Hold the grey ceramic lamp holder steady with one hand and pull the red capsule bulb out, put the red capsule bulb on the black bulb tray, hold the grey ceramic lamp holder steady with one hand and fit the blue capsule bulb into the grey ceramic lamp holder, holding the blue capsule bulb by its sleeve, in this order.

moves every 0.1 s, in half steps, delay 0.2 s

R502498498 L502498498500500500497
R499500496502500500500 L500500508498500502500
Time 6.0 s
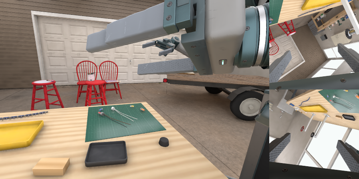C515 R526495467429524434570533436128e649514492 L493505315417517553444466424128e621534301

R496502491506498499496 L497502524496500501490
R489502483512498501500 L491508553491502504500
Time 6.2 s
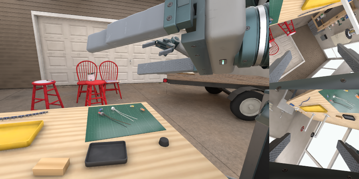C515 R526495467429524434570533436128e649514492 L493505315417517553444466424125e621534301

R486504481516496499495 L482512584484504507491
R481508475520496500500 L477516608476506509500
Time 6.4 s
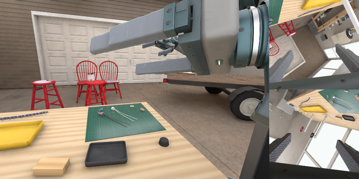C515 R525495466429525434570534437124e649514492 L493505317417517553444465425116e621534302

R474510470525494499495 L475518619465508511494
R469512463529492498500 L476518615458510514500
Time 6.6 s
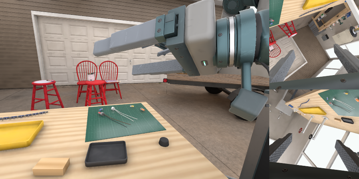C515 R524496464430528435571537440119e647513494 L491507324417518553444460427107e620534305

R466512460531490498496 L479516602456510515494
R464514456533490499500 L481516588454512517500
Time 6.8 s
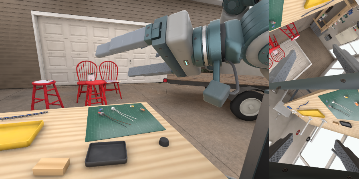C515 R521497462431533436572541444114e645512496 L489508334418521553444452433101e619533309

R462514455533490499495 L486516575454512517495
R462514455533488499500 L488512565454514517500
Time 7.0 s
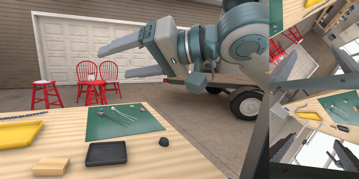C515 R518498458433539437574545449110e641509499 L486510342419524553444441441095e617533312

R464514458533488497495 L490512559454516517496
R464514458533486497500 L491510553454516517500
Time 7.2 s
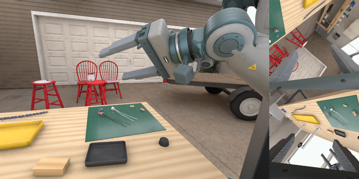C515 R515499455435545439575549456105e637507503 L485511348419528552446432452090e615532313

R464516458533486497495 L492510549454516515496
R462514457531484496500 L493508543456518515500
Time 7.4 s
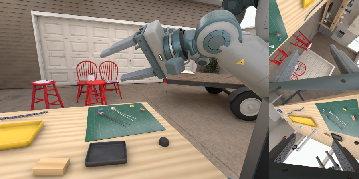C515 R512501451437551441577553464100e631504506 L484512353420531552447423464086e614531313

R462514455531484496496 L493510542456518515496
R462514457529484496500 L494510538456520515500
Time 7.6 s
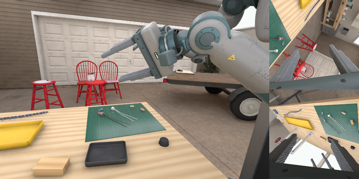C515 R509502448440557443579555472095e624500510 L483513357421534551449417476082e611530312

R464514456529484496495 L495508536456520515497
R464514458529482496500 L495508532456520515500
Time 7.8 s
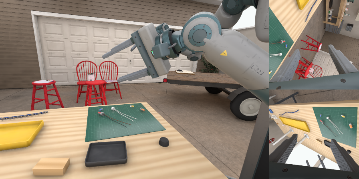C515 R505504444444562446581556480091e617496512 L482514361422537550452413490078e609528310

R464514458530482494495 L495508532456522515496
R464514458530480494500 L496506530456522515500
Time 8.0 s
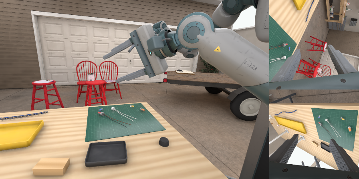C515 R502505441447567448582556489086e609491515 L481515364423540550455411503075e607527309

R464514458528480494495 L496508528456524513497
R466512460526480495500 L497506524458522514500
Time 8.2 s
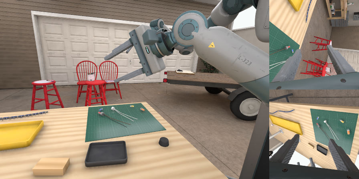C515 R499507437451572452583556498081e600485517 L481516366424543549460410517071e604525307

R470510467522482494500 L498504520465520511500e462470476
R475508472519486496500e422440490 L501504516469518510500
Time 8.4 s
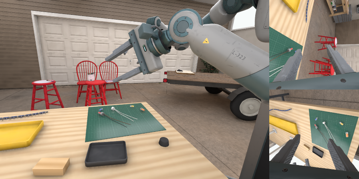C515 R496508434455577455584554507076e591477518 L480517369426546548465412531068e601523305

R479508475517486495496e430486473 L501502516472518508497
R477508473517486495500e433526459 L501504516471518510500
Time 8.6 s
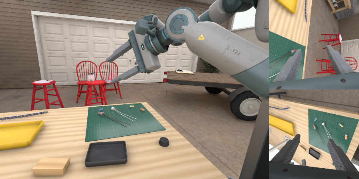C515 R493509431458580458584552515076e583469518 L479517371427549547469414541068e598521303

R474510470518484494495e430552444 L499502516469520510497
R471512465520482494500e422560433 L498506518467522509500
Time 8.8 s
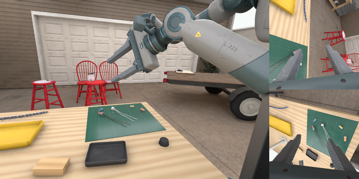C515 R491510429461583460584550520072e577465517 L479518372428551547474417550065e596518301

R468512458522478492495 L498506518463524511497
R464512456524476491500 L498506520461526512500
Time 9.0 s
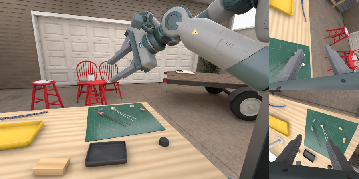C515 R489511427464586463584547527067e572469513 L479518373429553546479421558062e594516300

R462512455524476491495 L498506520461528512497
R462512455522476490500 L497504522461530512500
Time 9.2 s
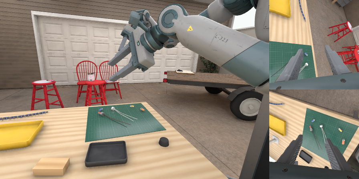C515 R486513424468588466583543534062e566474508 L479519375431556545485427567059e591514299

R464514456522476490495 L497506522461532512497
R464514456521474490500 L499506522461532512500
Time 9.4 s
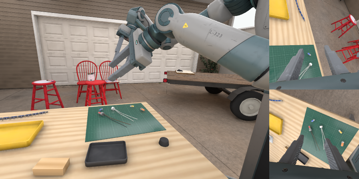C515 R482514420473592470582538543057e558477501 L478520377432559544493435576056e588511298

R464514456521474488496 L497506522461532512497
R462514455521474488500 L497506522463532511500
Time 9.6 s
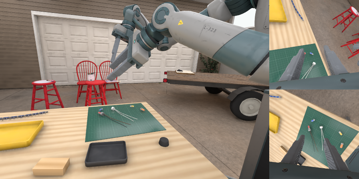C515 R479516417478594474580533551052e552479494 L477521379434561543502444583053e585507297

R462514455521474488495 L497504522463532511497
R462514455519474488500 L500506520463534511500
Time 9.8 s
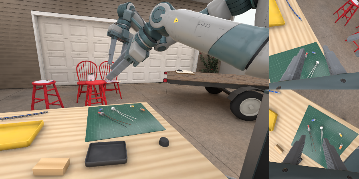C515 R476517413483596478576527558048e546480487 L477521381436564542512454588050e582503297

R464512456519474486495 L499504522463534511496
R464512456517474485500e439476410 L498506520463536509500
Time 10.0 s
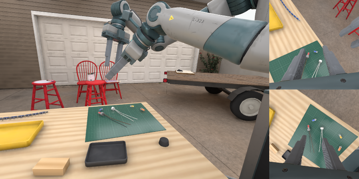C515 R473518409488598482573521565043e540480479 L477522383438566541521463591047e579500297

R466512458517476487500e442462416 L497506522463536509500
R469510463515478489500e450462426 L498506520465534509500
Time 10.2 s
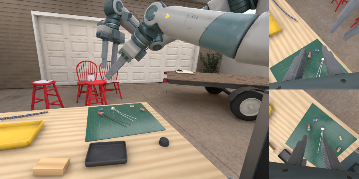C515 R469520406493599487568514572038e535480472 L476523384439569540531474591043e576496297

R474508470512482490496 L500504520468534508497
R481506475510486492500 L499502516474528507500
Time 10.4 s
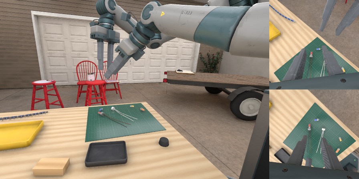C515 R466521402498600491564508577038e531477465 L476524386442572539541484590043e573492299

R486504481508488493500 L501500513481522504500
R491502486 L503500507
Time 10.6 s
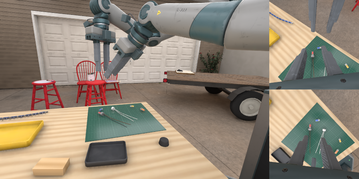C515 R464522400502600494560504580034e527474459 L475524388444574538549493587040e571488300

R496498491502494498500 L504498503493506503500
L502498498498502502500
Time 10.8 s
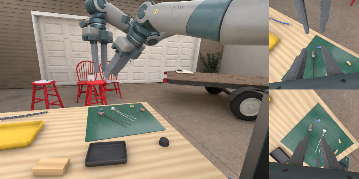C515 R463523399504600496557501582034e525473455 L475524389445575537554498584040e569486301

hold
hold
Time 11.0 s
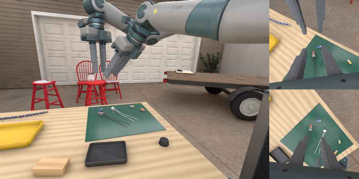C515 R462523398505600497556500583034e524472453 L475524389445575537556500583040e569485302

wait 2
L504496499
R506496499 L506496499
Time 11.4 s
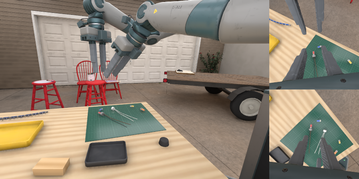C515 R462523398504600497556500583034e524472453 L475525389445575537556500583040e569485302

hold
L505496497
hold
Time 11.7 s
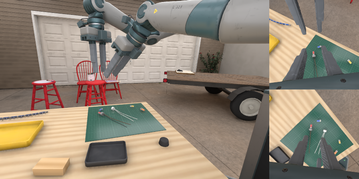C515 R462523398504600497556500583034e524472453 L475524389445575537556500583040e569485302

hold
hold
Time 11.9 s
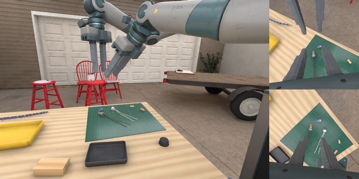C515 R462523398504600497556500583034e524472453 L475524389445575537556500583040e569485301

hold
R502502498 L504502501
R502514498e497514493 L504514501e497508504
R502530498e497532493 L504530501e497526504
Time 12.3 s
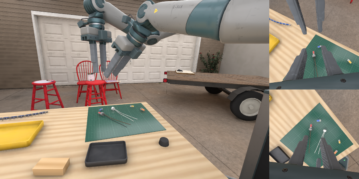C515 R462523398504600497556500583034e524472453 L475524389445575537556500583040e569485301

R504546499e497548493 L502546498e497542504
R502560498e499558494 L502560498e501556504
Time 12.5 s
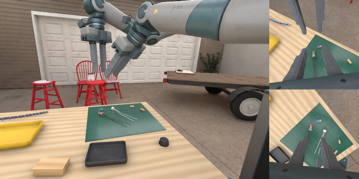C515 R462523398504600497556500583034e524473453 L475525389445575537556500583040e569485301

R502562498e499560494 L502562498e501558504
R502558498e499558494 L504560499e501558504
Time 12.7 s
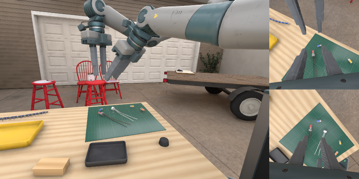C515 R462527398504600497556500583034e524477453 L475529389445575537556500583040e569488301

R504554499e497556493 L502554498e499554504
R504552499e497554493 L502552498e499554504
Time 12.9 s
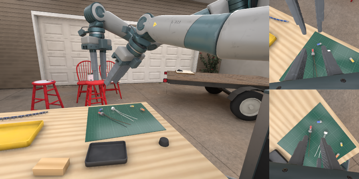C515 R462532398504600497556500583034e524481453 L475534389445575537556500583040e569493301

R504552499e497554493 L502550498e499554504
R502550498e497554493 L502550498e499552504
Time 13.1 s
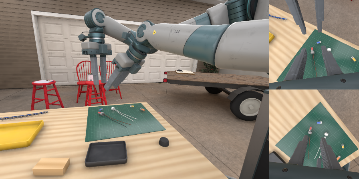C515 R462537398504600497556500583034e524486453 L475539389445575537556500583040e569498301

R502552498e497554493 L504552499e499552504
R502548498e497552493 L504550499e499552504
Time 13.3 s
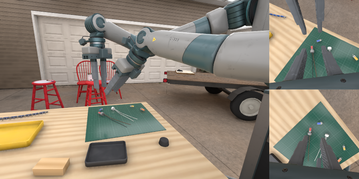C515 R463542398504600497556500583034e525491453 L475543389445575537556500583040e569502301

R502550498e497552493 L504550499e499552504
R502548498e497552493 L502548498e499552506
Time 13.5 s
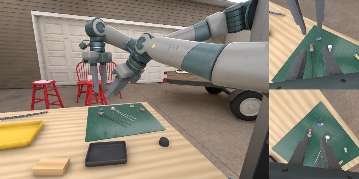C515 R462546398504600497556500583034e524495453 L475548389445575537556500583040e569506301

R502546498e497552495 L502546498e497550505
R502536498e495546495 L502536498e495544503
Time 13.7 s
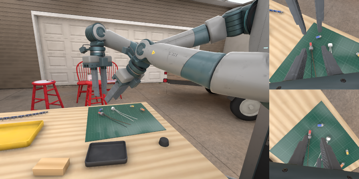C515 R462550398504600497556500583034e524499453 L475552389445575537556500583040e569511301

R504522499e497532495 L502522500e495530503
hold
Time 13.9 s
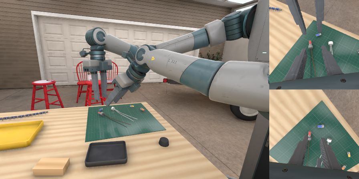C515 R462554398504600497556500583034e524503453 L475556389445575537556500583040e569515301

hold
hold
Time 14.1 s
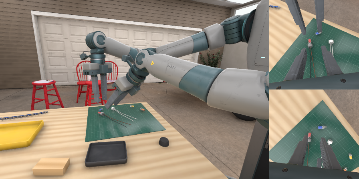C515 R462557398504600497556500583034e524507453 L475559389445575537556500583040e569518301

R502498500
hold
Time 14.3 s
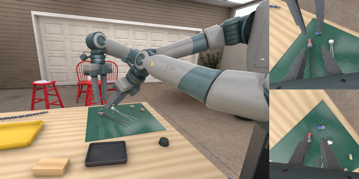C515 R462557398504600497556500583034e524507453 L475559389445575537556500583040e568519301

hold
R497510493500500500497 L493508496500500500497
